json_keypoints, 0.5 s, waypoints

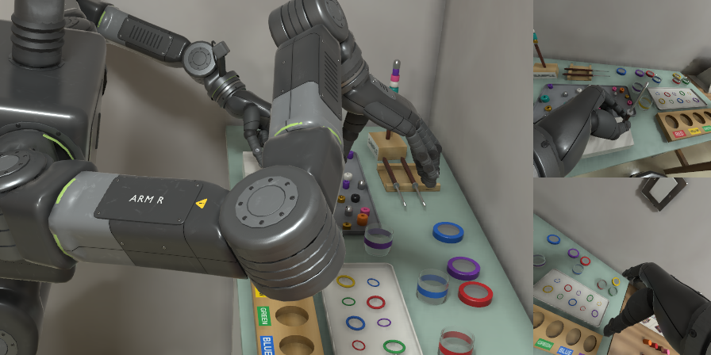R 470 -98 1055, 0 0 -100, 100 0 0, 96, tips 15 -12 123, 21 106 124, 4 106 125, -13 107 122, -28 104 102. L 369 293 862, 4 -76 -65, -100 -8 4, 0, tips 16 -36 125, 17 -54 126, 6 -44 66, -10 -42 59, -22 -40 54. Base. Camera 235 -1071 1584, 8 87 -48, 100 -7 4
{"right": {"points": [470.6, -97.9, 1174.8, 412.4, -98.1, 1054.9, 528.4, -98.2, 1054.7], "thumb": [14.9, -12.0, 123.1], "index": [21.1, 105.6, 124.2], "middle": [3.9, 106.3, 125.3], "ring": [-12.6, 106.7, 121.6], "little": [-28.2, 104.4, 102.2]}, "left": {"points": [364.0, 383.8, 940.2, 358.7, 292.0, 862.5, 378.6, 293.6, 861.8], "thumb": [15.9, -36.1, 124.5], "index": [16.9, -53.9, 125.6], "middle": [6.5, -43.8, 66.4], "ring": [-9.6, -41.9, 58.9], "little": [-21.5, -40.4, 53.9]}, "base": [0.0, 0.0, 0.000]}

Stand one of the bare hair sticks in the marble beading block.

{"right": {"points": [470.6, -98.0, 1174.8, 412.5, -98.1, 1054.8, 528.5, -98.2, 1054.7]}, "left": {"points": [363.9, 383.6, 934.0, 358.5, 292.3, 855.6, 378.5, 293.9, 854.9], "thumb": [17.1, -42.2, 123.0], "index": [17.7, -47.6, 123.4], "middle": [6.4, -43.8, 66.3], "ring": [-9.8, -41.2, 59.5], "little": [-21.2, -40.3, 54.0]}, "base": [-0.1, -0.1, 0.000]}
